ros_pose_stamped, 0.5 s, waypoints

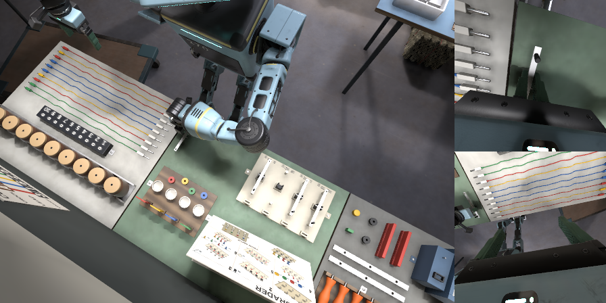R 362 -338 381, 0 0 -100, 0 -100 0, 110. L 381 27 27, -2 0 -100, 1 100 0, 11. Base. Camera 682 399 1107, -27 -15 -95, -48 88 0
right_pose: {position: {x: 0.3619, y: -0.3378, z: 0.3808}, orientation: {x: -1.000, y: 0.000, z: 0.000, w: 0.001}}
right_gripper: {position: 0.1100}
left_pose: {position: {x: 0.3806, y: 0.0269, z: 0.0270}, orientation: {x: -0.006, y: -1.000, z: -0.001, w: 0.008}}
left_gripper: {position: 0.0111}
base: {forward: 0.0000, left: 0.0000, turn_left: 0.000}

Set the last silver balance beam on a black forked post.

right_pose: {position: {x: 0.3615, y: -0.3374, z: 0.3808}, orientation: {x: -1.000, y: 0.000, z: 0.000, w: 0.001}}
left_pose: {position: {x: 0.3939, y: 0.1278, z: 0.0822}, orientation: {x: 0.282, y: -0.959, z: -0.001, w: 0.007}}
left_gripper: {position: 0.0001}
base: {forward: 0.0003, left: -0.0003, turn_left: 0.000}
